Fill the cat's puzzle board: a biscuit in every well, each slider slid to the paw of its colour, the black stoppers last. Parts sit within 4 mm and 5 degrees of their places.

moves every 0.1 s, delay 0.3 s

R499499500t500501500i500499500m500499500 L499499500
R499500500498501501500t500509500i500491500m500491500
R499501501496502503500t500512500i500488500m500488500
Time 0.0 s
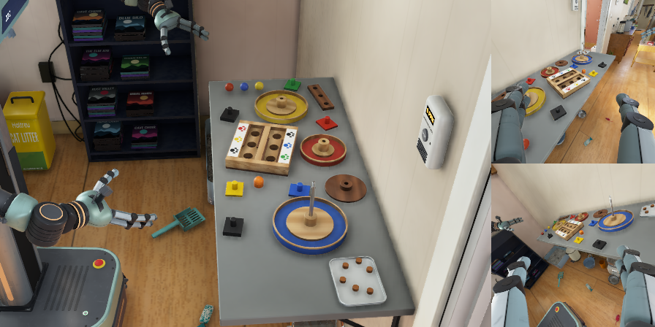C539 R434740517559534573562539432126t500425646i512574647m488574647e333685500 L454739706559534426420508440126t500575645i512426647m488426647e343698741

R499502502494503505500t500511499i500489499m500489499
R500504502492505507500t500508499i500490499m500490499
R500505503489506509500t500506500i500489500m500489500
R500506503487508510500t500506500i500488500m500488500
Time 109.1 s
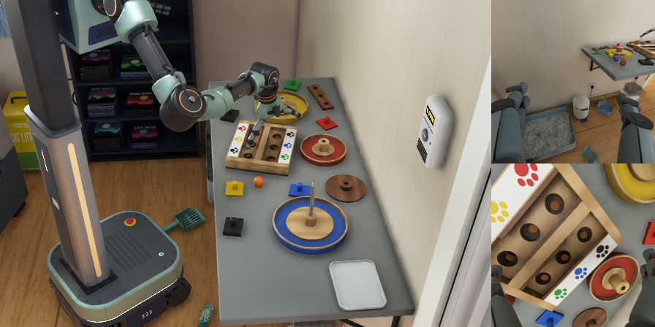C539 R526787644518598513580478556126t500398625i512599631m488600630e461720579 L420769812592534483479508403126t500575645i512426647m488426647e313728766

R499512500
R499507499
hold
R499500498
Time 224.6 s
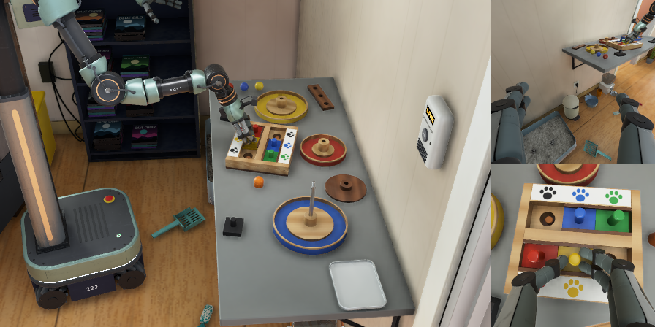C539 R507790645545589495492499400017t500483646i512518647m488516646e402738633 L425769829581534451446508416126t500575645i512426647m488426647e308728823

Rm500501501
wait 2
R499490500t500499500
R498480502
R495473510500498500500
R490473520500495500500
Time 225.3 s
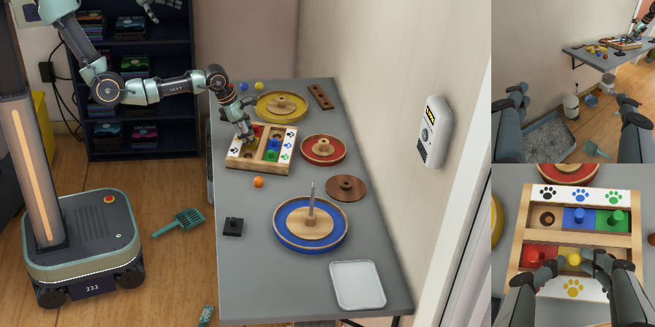C539 R507790645545589495492499400021t500481646i512519647m488519647e402738633 L425769829581534451446508416126t500575645i512426647m488426647e308728823

R485480533501492499500
R480488544501490499500
R477496550501489499500
R477498551500489499500
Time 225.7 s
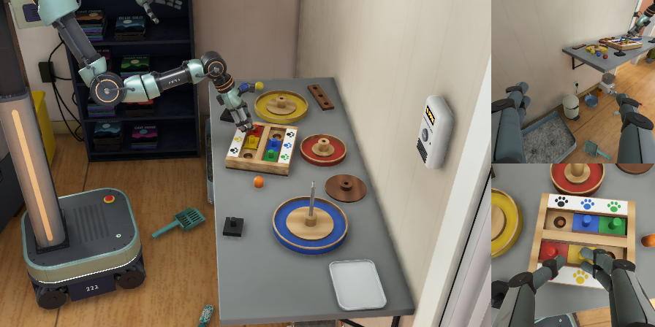C539 R504780651546589497496499400022t500480646i512519647m488519647e402737632 L425769829581534451446508416126t500575645i512426647m488426647e308728823

R479500549500489499500
R479500548501489500500
R481502543501490500500
R484505536500492499500
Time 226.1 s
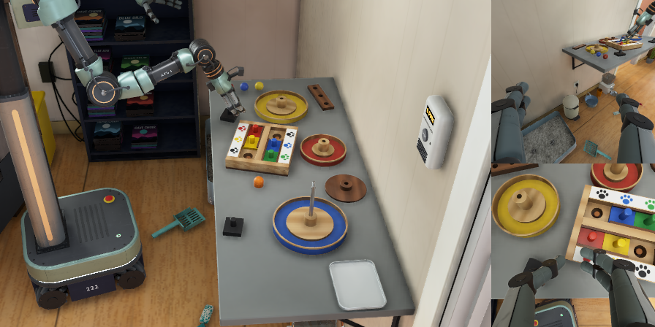C539 R496778671547588505511499401022t500480646i512519647m488519647e396743641 L424769829581534451446508416126t500575645i512426647m488426647e308728823

R487511528500494499500
R491515518501496500500
R494515509
R498512503500499500500
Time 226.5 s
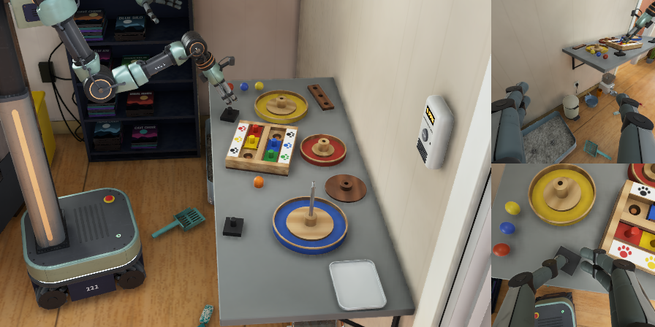C539 R489780689547588511524499403022t500480646i512519647m488519647e390747655 L424769829581534451446508416126t500575645i512426647m488426647e308728823

R499506500
hold
hold
hold
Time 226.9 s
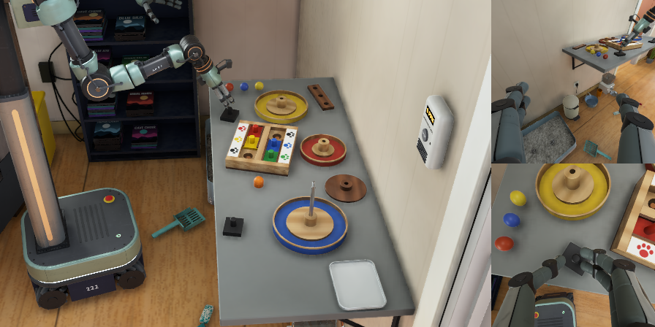C539 R487785693546588513527500404022t500480646i512519647m488519647e386748660 L424769829581534451446508416126t500575645i512426647m488426647e308728823

hold
hold
hold
R500500498
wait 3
R500506498
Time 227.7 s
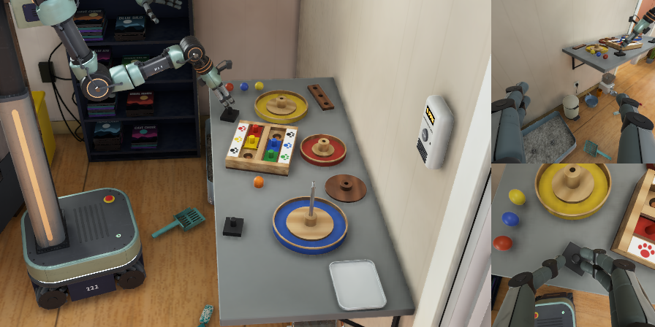C539 R487786693546588513527500404022t500480646i512519647m488519647e386748660 L424769829581534451446508416126t500575645i512426647m488426647e308728823

R501512498501500500500
R501516497
R501516498
R500512498
R499508499
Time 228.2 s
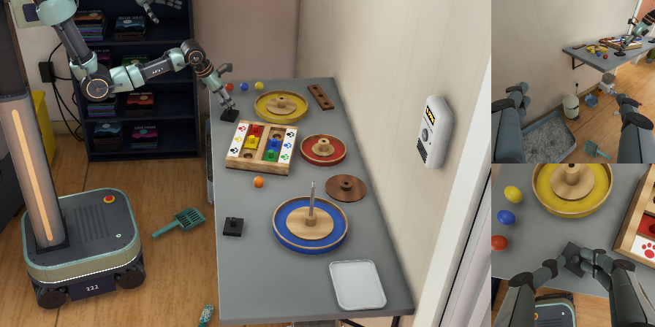C539 R488789692546588513527500404022t500480646i512519647m488519647e386748659 L424769829581534451446508416126t500575645i512426647m488426647e308728823

R499504499
hold
hold
Rt500504500i500495500m500495500
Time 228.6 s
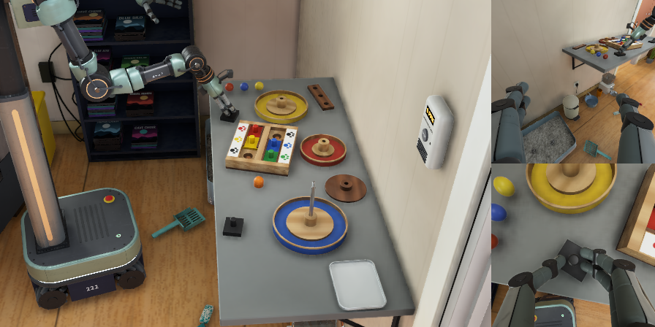C539 R488794692546588513527501404022t500480646i512519647m488519647e386748659 L424769829581534451446508416126t500575645i512426647m488426647e308728823

Rt500505500m500494500
Rt500505500i500494500m500494500
Rt500505500i500494500m500494500
Rt500501500i500494500m500497500
Rt500504498i500497498m500497498
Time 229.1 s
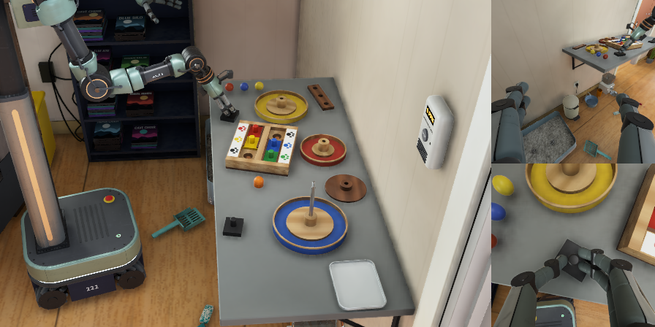C539 R488794692546588513527501404014t500484646i512515647m488515647e386748659 L424769829581534451446508416126t500575645i512426647m488426647e308728823

Rt500508496i500495497m500494497
Rt500512495i500493496m500492496
hold
Rm500492497
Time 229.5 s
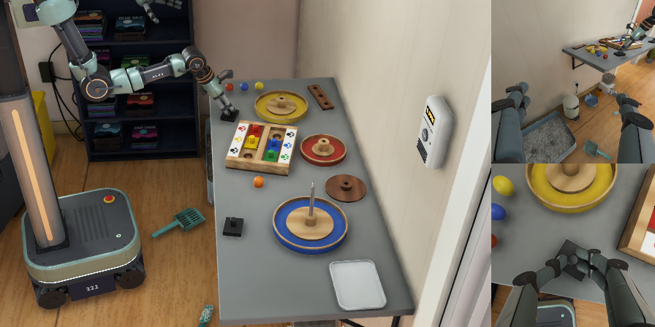C539 R488794692546588513527501404011t500484646i512512647m488512647e386748659 L424769829581534451446508416126t500575645i512426647m488426647e308728823

hold
hold
R499490499
R500480499
R503469496
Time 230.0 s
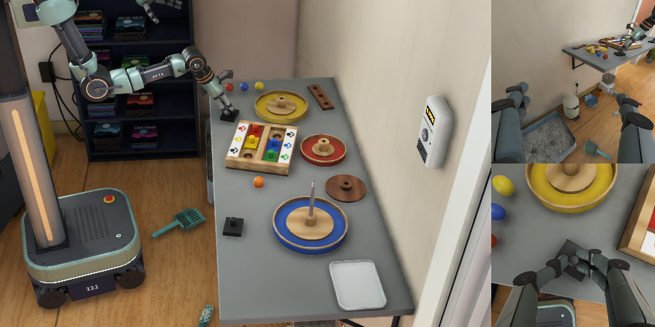C539 R488794692546588513527501404009t500486645i512512646m488512646e386748659 L424769829581534451446508416126t500575645i512426647m488426647e308728823

R507463492499500499500
R518464482497499499500
R528471473496497498500
R536479465496497498500
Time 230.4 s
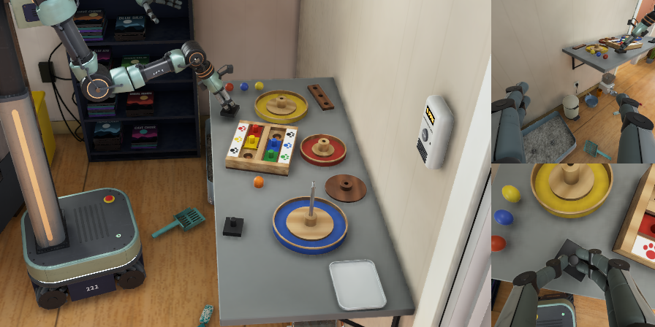C539 R489787692546588513527501404009t500486645i512512646m488512646e387748658 L424769829581534451446508416126t500575645i512426647m488426647e308728823

R538487463496497498500
R540490462495497498500
R539491462495496498500
R538491464495496499500
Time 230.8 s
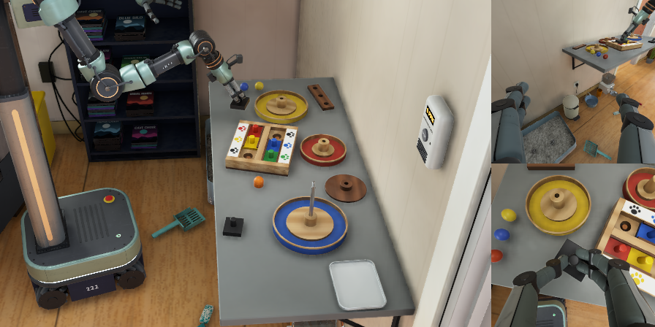C539 R499775682548587511530495405009t500486645i512512646m488512646e398744651 L424769829581534451446508416126t500575645i512426647m488426647e308728823

R537493464495497499500
R533502469496498499500
R525512475497498499500
R514519485
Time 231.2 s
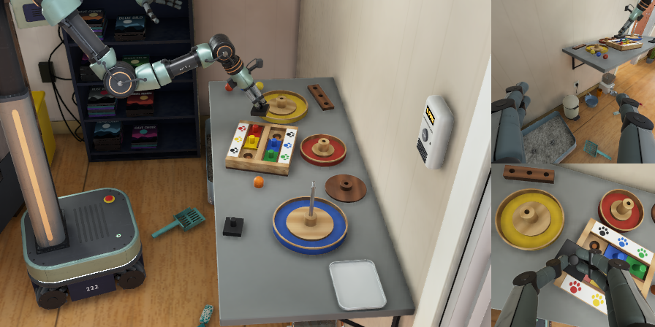C539 R515772667549587507535488407009t500486645i512512646m488512646e410736644 L425769829581534451446508416126t500575645i512426647m488426647e308728823

R506521492498499499500
R501518498
R499513499
R499506500
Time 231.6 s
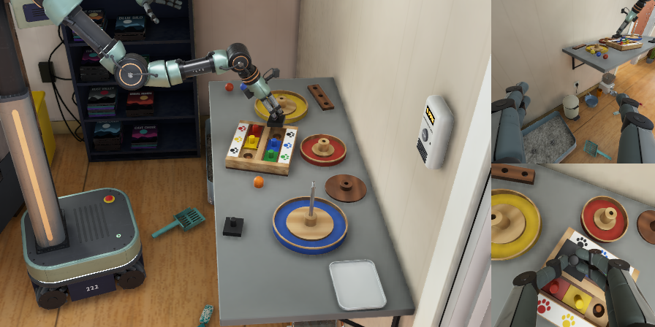C539 R526776656549587505537484409009t500486645i512512646m488512646e418729643 L425769829581534451446508416126t500575645i512426647m488426647e308728823

hold
R499499500
hold
hold
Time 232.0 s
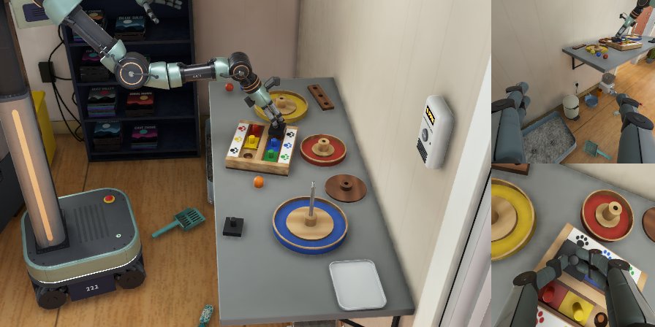C539 R527782656550587504537483409009t500486645i512512646m488512646e419729644 L424769829581534451446508416126t500575645i512426647m488426647e308728823

hold
hold
hold
R498499500
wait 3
R499499500499500500500
R499501501497500499500
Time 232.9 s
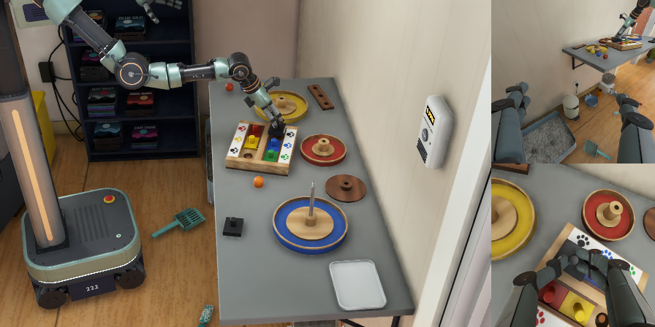C539 R527782656550587504537483409009t500486645i512512646m488512646e418729644 L425769829581534451446508416126t500575645i512426647m488426647e308728823

R499503502496500499500
R497503502
R498502501500500501500
R499503499503500503500
R501504497505500504500
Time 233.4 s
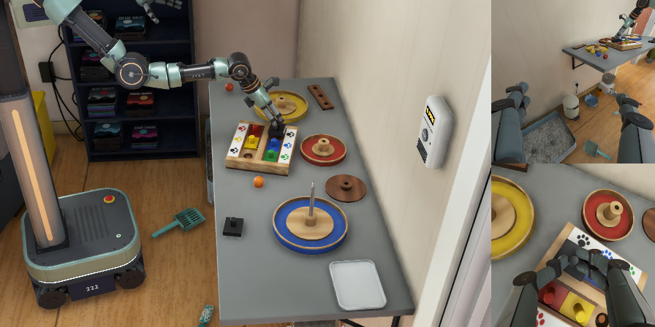C539 R527783656550587501537480410009t500486645i512512646m488512646e418730646 L425769829581534451446508416126t500575645i512426647m488426647e308728823

R501504496506501505500
R501504496507501505500
R500504497505500504500
R500504498503500503500
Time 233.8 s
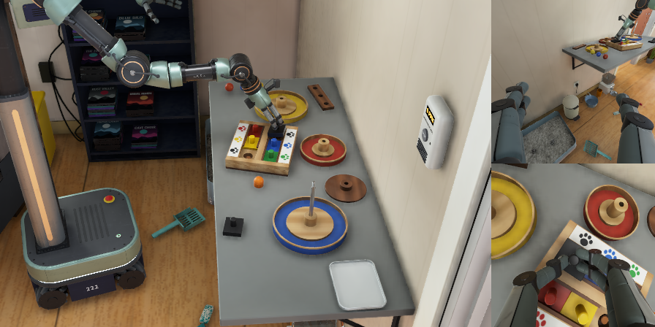C539 R527785656547588504538483409009t500486645i512512646m488512646e420728646 L425769829581534451446508416126t500575645i512426647m488426647e308728823

R500503498502500502500
hold
R499500499501500500500
hold
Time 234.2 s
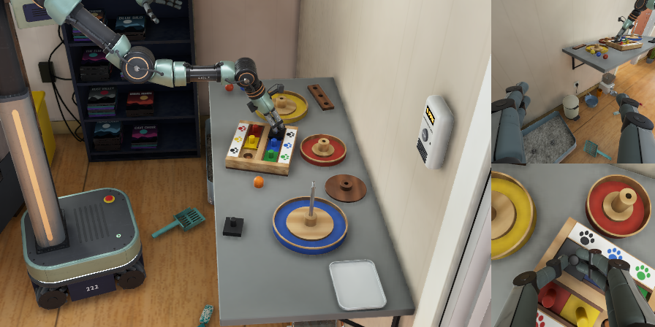C539 R527787656542590510538492408009t500486645i512512646m488512647e423725646 L425769829581534451446508416126t500575645i512426647m488426647e308728823

hold
hold
Rt500507497i500494498m500495498
Rt500502499i500498499m500498499
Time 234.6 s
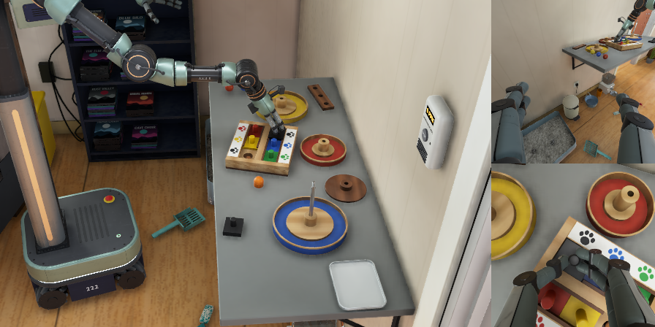C539 R527788655541590511538494408009t500486645i512512646m488512647e424724646 L424769829581534451446508416126t500575645i512426647m488426647e308728823

Rt500499500i500501500m500501500
Rt500498500i500502500m500502500
Rt500497500i500503500m500503500
Rt500496500i500503500m500503500
Rt500498500m500503500
Rt500499500i500502500m500503500
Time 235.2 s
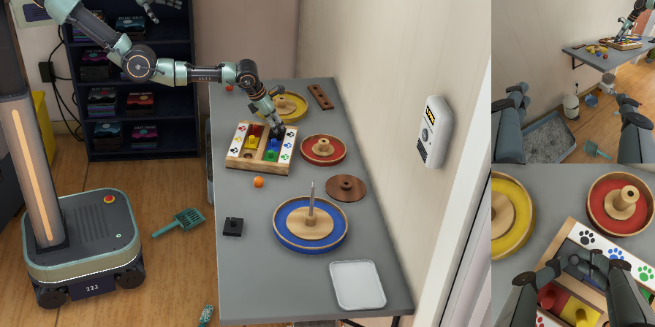C539 R527788655541590511538494408012t500484645i512514647m488514647e424724646 L425769829581534451446508416126t500575645i512426647m488426647e308728823

Rt500499500
Ri500501500
Ri500501500
hold
hold
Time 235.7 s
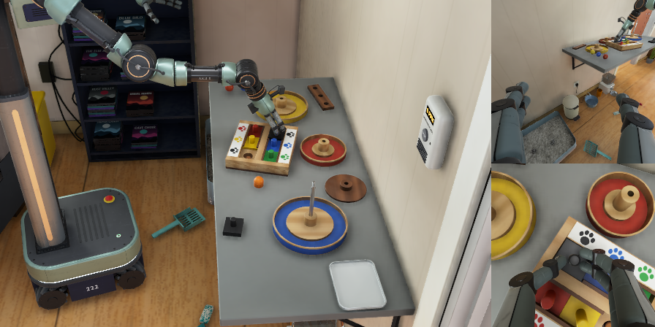C539 R527788655541590511538494408020t500481645i512518647m488518647e424724646 L425769829581534451446508416126t500575645i512426647m488426647e308728823

R498490497t500499500i500501500m500501500
R497481493500502500500
R493478481499505499500
R488481469499509499500
R483486456499512498500
R482491450499514498500
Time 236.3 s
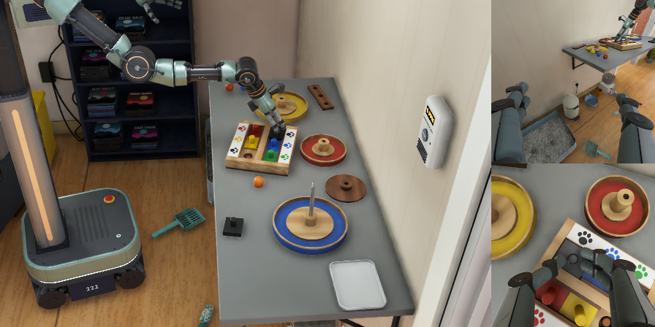C539 R527785654542590511537494407022t500480645i512519647m488519647e423724644 L425769829581534451446508416126t500575645i512426647m488426647e308728823

R481495446499515498500
R481497445499515498500
R480499446499515497500
R481499446500515497500
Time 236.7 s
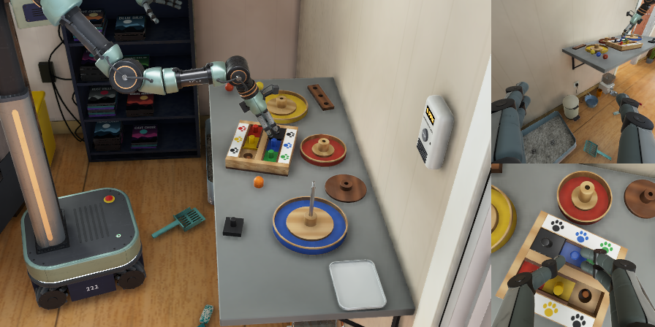C539 R521779638545589502522491403022t500480645i512519647m488519647e416728632 L424769829581534451446508416126t500575645i512426647m488426647e308728823

R481498446501514498500
R481498445501514498500
R480499446501514498500
R481499447502514499500
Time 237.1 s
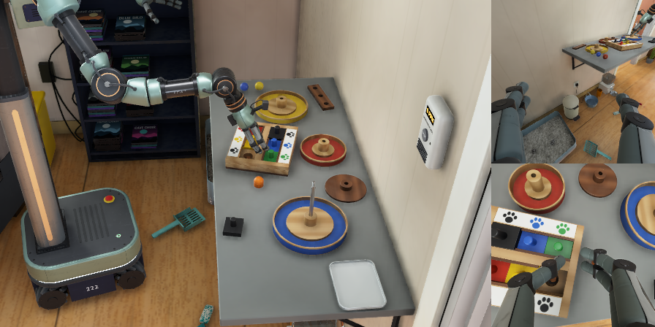C539 R514778616547588491501490401022t500480645i512519647m488519647e406726616 L425769829581534451446508416126t500575645i512426647m488426647e308728823

R481499445503514499500
R481499446503514499500
R480500446503514499500
R482501449503513500500
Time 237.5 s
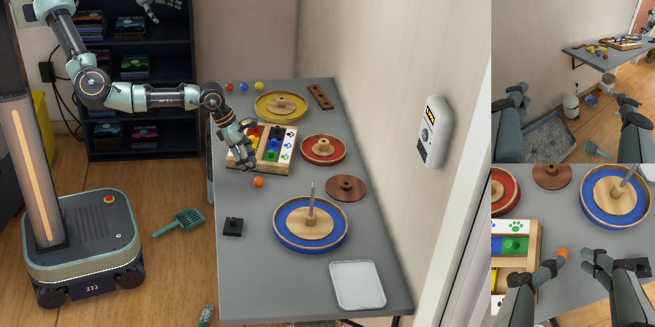C539 R506778594547587484481492402022t500480645i512519647m488519647e399718603 L425769829581534451446508416126t500575645i512426647m488426647e308728823

R483504454502512500500
R485506459502510499500
R488509469502508499500
R491511475501506500500
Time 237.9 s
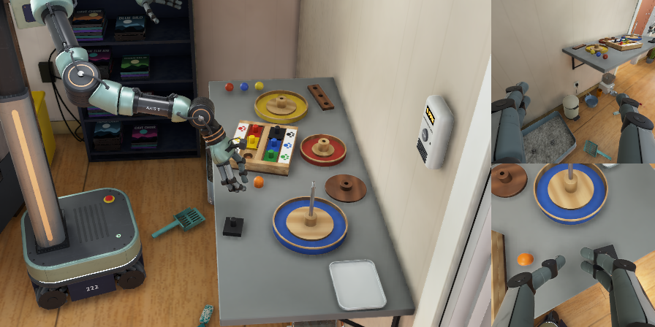C539 R498779572544587479462497408022t500480645i512519647m488519647e395710594 L424769829581534451446508416126t500575645i512426647m488426647e309728823

R494512487501504500500
R497511494
R498507498
hold
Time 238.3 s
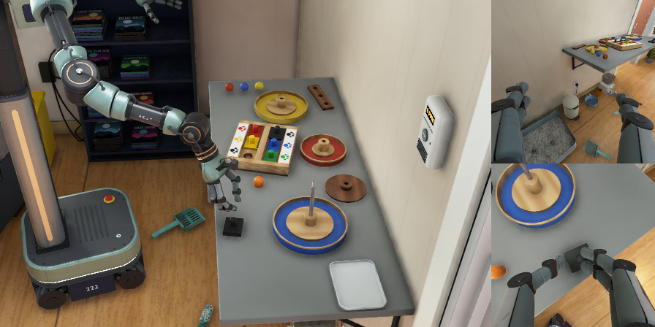C539 R493783558542588476451500413022t500480645i512519647m488519647e396708593 L425769829581534451446508416126t500575645i512426647m488426647e309728823

hold
hold
hold
R499505500
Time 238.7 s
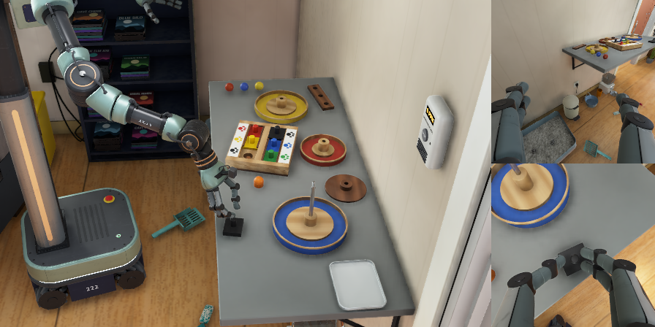C539 R493786556541588476450500414022t500480645i512519647m488519647e397710595 L425769829581534451446508416126t500575645i512426647m488426647e309728823

R500512500499501500500
R500516500
R500514500
R499512500
R499508500
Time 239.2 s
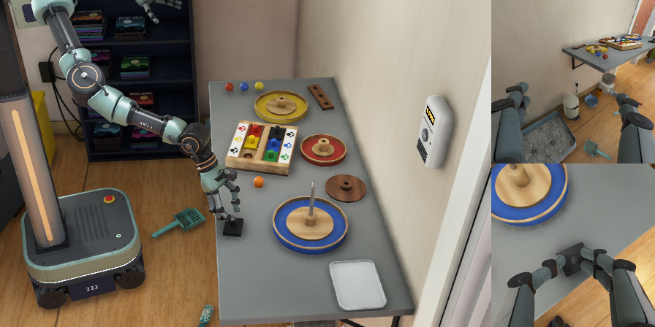C539 R493789556541588475449500414022t500480645i512519647m488519647e398712597 L424769829581534451446508416126t500575645i512426647m488426647e309728823

R499503500
hold
hold
Rt500504500i500495500m500494500
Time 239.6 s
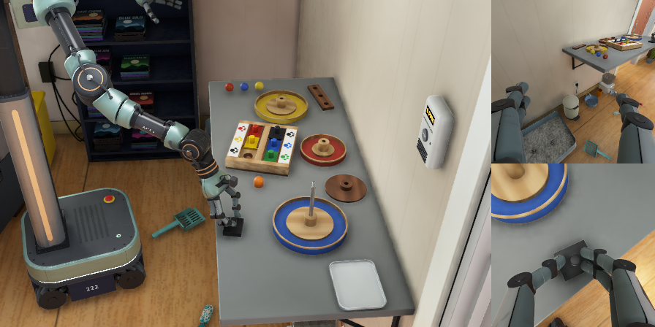C539 R493794556541588475449500414022t500480645i512519647m488519647e400715601 L425769829581534451446508416126t500575645i512426647m488426647e309728823

hold
Rt500504501i500495500m500494500
Rt500504501i500494500m500494500
Rt500505500i500495500m500494500
Rt500502499i500499499m500498499
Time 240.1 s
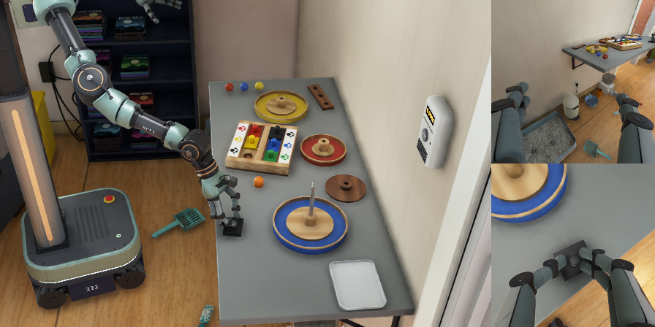C539 R493794556541588475449500414016t500482645i512516647m488515647e401715601 L425769829581534451446508416126t500575645i512426647m488426647e309728823

Rt500506497i500497498m500496498
Rt500510496i500494497m500493497
Rt500512495i500491497m500491496
hold
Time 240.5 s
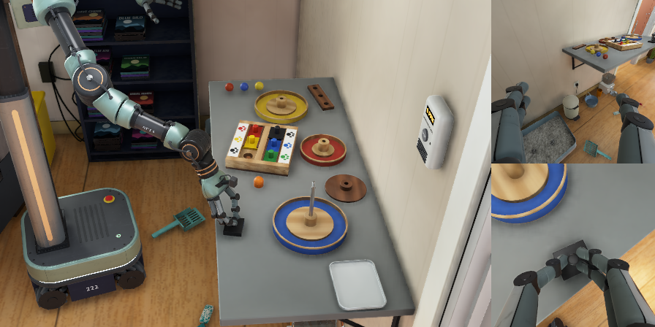C539 R493794556541588475449500414011t500484646i512513647m488512648e400715601 L425769829581534451446508416126t500575645i512426647m488426647e309728823

Rm500491496
hold
hold
R499490500
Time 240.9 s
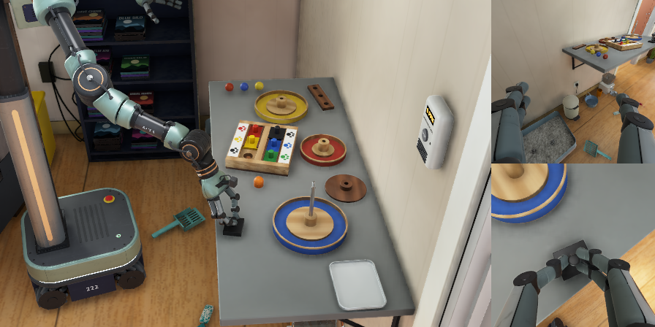C539 R493794556541588475449500414009t500486645i512512647m488511647e401715601 L425769829581534451446508416126t500575645i512426647m488426647e309728823

R499480501
R499469503
R500463511500500499500
R502464525501501498500
R503471540502501498500
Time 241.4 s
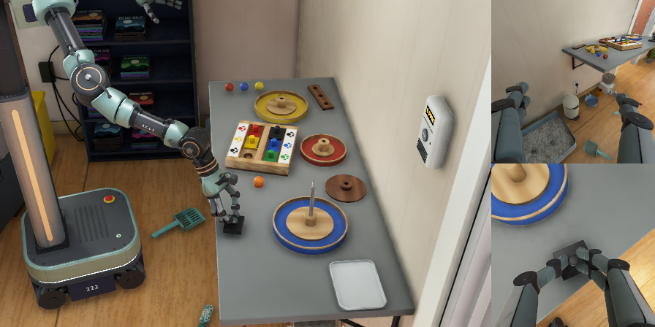C539 R493791556541588475449500414009t500486645i512512647m488511647e399713598 L425769829581534451446508416126t500575645i512426647m488426647e309728823

R505480550502501498500
R506487553502501497500
R506491555502502497500
R505493553502502497500
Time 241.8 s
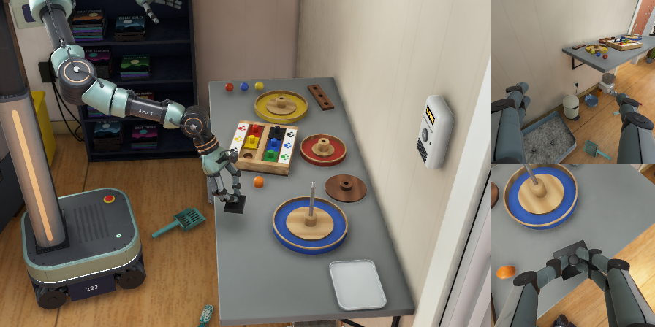C539 R494778565543587475448501415009t500486645i512512647m488511647e393705591 L424769829581534451446508416126t500575645i512426647m488426647e309728823

R506492554502501498500
R505493554503501498500
R506493554503501498500
R506494555503501499500
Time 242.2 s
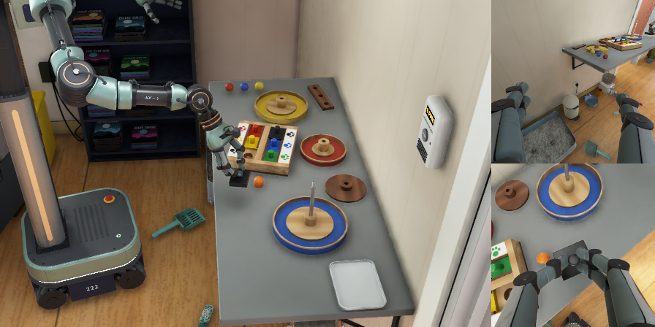C539 R497774587545586476446505416009t500486645i512512647m488511647e393709592 L425769829581534451446508416126t500575645i512426647m488426647e309728823

R506496552502501499500
R505499550502501499500
R504506544502501500500
R503513535502501500500
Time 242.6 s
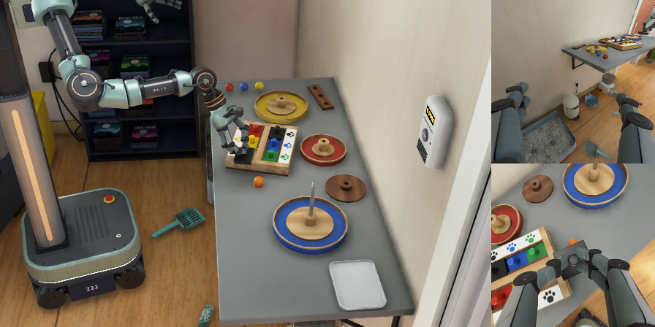C539 R500771609547586479445509417009t500486645i512512647m488511647e395721603 L425769829581534452446508416126t500575645i512426647m488426647e309728823

R501520521
R500521510
R499518502
R499514500
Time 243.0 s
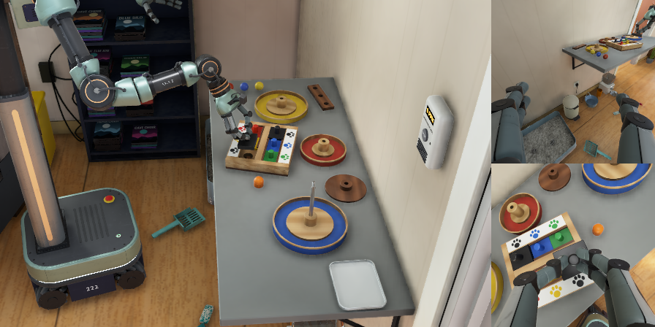C539 R503775629547586480444512418009t500486645i512512647m488511647e399733620 L425769829581534451446508416126t500575645i512426647m488426647e308728823

R499507499
hold
R499499500
hold
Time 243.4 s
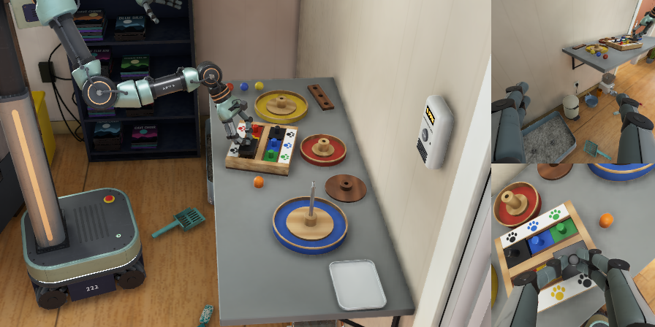C539 R503782630547586480444512418009t500486645i512512647m488511647e398735623 L424769829581534451446508416126t500575645i512426647m488426647e308728823

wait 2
R499500500499500499500
R498502499498499498500
R497504499497499497500
R497503499
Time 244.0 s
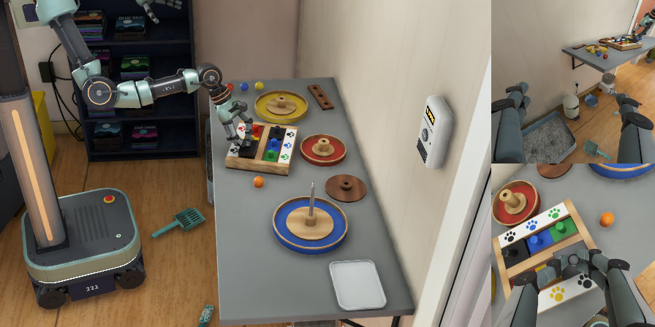C539 R503782630547586480444512418009t500486645i512512647m488511647e398735623 L425769829581534451446508416126t500575645i512426647m488426647e308728823

R497502499
R499503499498499502500
R501504500497499505500
R502504502497500507500
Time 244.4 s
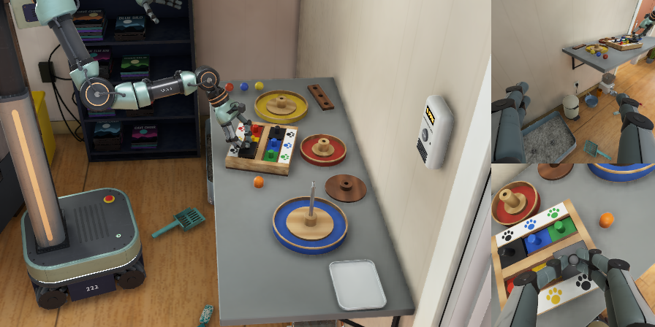C539 R503784630550584478445511417009t500486645i512512647m488511647e396736623 L424769829581534451446508416126t500575645i512426647m488426647e308728823

R502504502497500507500
R502504502497500507500
R501504501497500505500
R500504501498500503500
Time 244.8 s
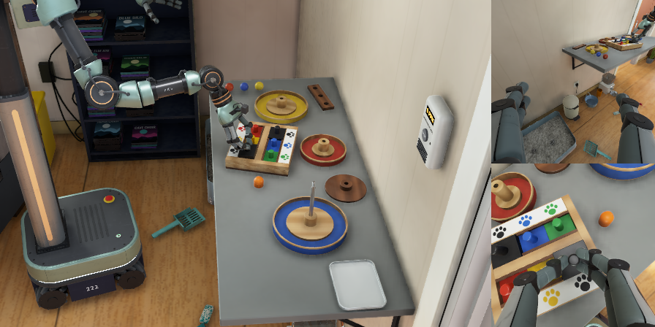C539 R503786630544586475445504417009t500486645i512512647m488511647e399737627 L425769829581534451446508416126t500575645i512426647m488426647e308728823

R499503500
hold
hold
hold
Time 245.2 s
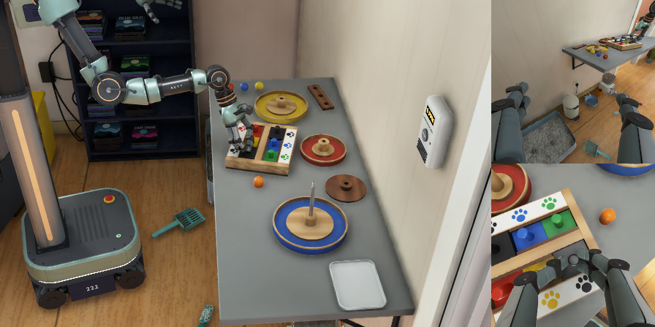C539 R504788631538588472445498417009t500486645i512512647m488511647e403737632 L425769829581534451446508416126t500575645i512426647m488426647e308728823

hold
Rt500507497i500494498m500495498
Rt500502500i500499500m500499500
R499500499t500499500i500501500m500501500
Rt500498500i500502500m500502500
R500500499t500497500i500503500m500503500
Rt500496500i500504500m500504500
Rm500504500
Rt500499500m500504500
Rm500504500
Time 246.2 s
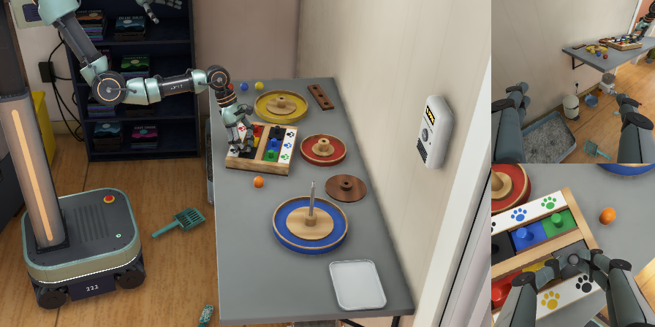C539 R504788631538588472445498417015t500483646i512515647m488514647e403737632 L424769829581534451446508416126t500575645i512426647m488426647e308728823

hold
Rm500501500
Rm500499500
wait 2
R499489500t500495500i500506500m500506501
R498479500t500486500i500514500m500514501
R494467500t500479500i500522500m500522500
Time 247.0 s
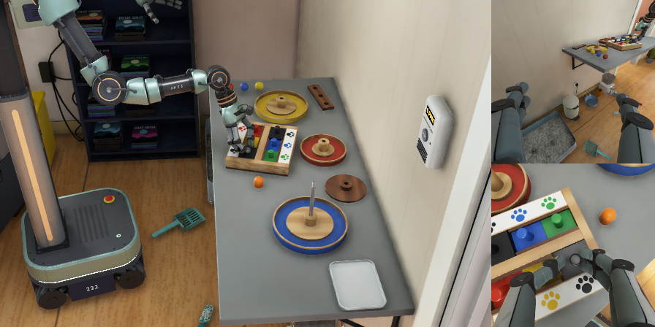C539 R504788630538588472445498417020t500481646i512518647m488518646e403737632 L425769829581534451446508416126t500575645i512426647m488426647e308728823

R489461500t500480500i500520500m500520500
R484455502
R479454503
R478455504
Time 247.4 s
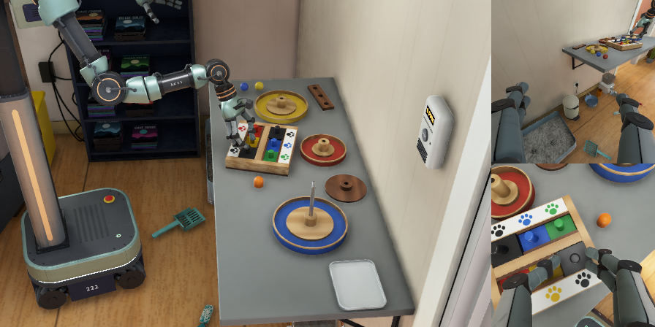C539 R503781631538588472445498417044t500468646i512530647m488530647e403736630 L425769829581534451446508416126t500575645i512426647m488426647e308728823

R479462503500500501500
R483468502
R486474502
R490481501
